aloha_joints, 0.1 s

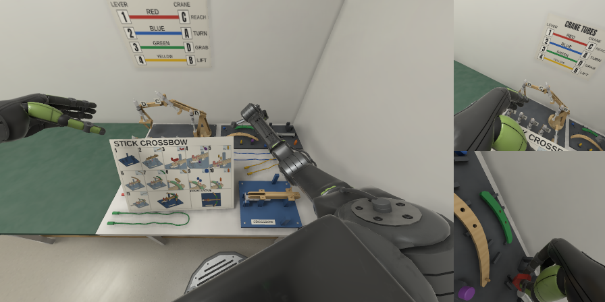R joints 44 25 -20 60 -13 -77 17, 603 -479 79, -24 -52 -82, 91 -41 0, 0, tips 15 36 124, 17 55 126, 6 45 63, -10 41 57, -21 41 51. L joints 55 41 -19 124 61 -87 86, 488 132 408, 19 -76 -62, -97 -25 1, 96, tips 15 12 123, 21 -106 124, 4 -106 125, -13 -107 122, -28 -104 102. Torso joints 457. Base. Head -24 49. Camera 95 -32 623, 60 -27 -75, -41 -91 0
[0.960, 0.714, -0.336, 2.159, 1.058, -1.514, 1.494, 1.00, 0.015, 0.012, 0.123, 0.021, -0.106, 0.124, 0.004, -0.106, 0.125, -0.013, -0.107, 0.122, -0.028, -0.104, 0.102, 0.768, 0.443, -0.343, 1.052, -0.219, -1.350, 0.295, 0.00, 0.015, 0.036, 0.124, 0.017, 0.055, 0.126, 0.006, 0.045, 0.063, -0.010, 0.041, 0.057, -0.021, 0.041, 0.051, 0.457, 0.000, 0.000, 0.000, -0.421, 0.850]

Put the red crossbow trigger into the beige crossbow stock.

[0.960, 0.714, -0.336, 2.158, 1.058, -1.513, 1.493, 1.00, 0.015, 0.012, 0.123, 0.021, -0.106, 0.124, 0.004, -0.106, 0.125, -0.013, -0.107, 0.122, -0.028, -0.104, 0.102, 0.766, 0.421, -0.350, 1.153, -0.232, -1.460, 0.286, 0.00, 0.016, 0.045, 0.121, 0.018, 0.045, 0.122, 0.006, 0.045, 0.063, -0.010, 0.042, 0.056, -0.021, 0.041, 0.051, 0.457, 0.000, 0.000, 0.000, -0.421, 0.850]
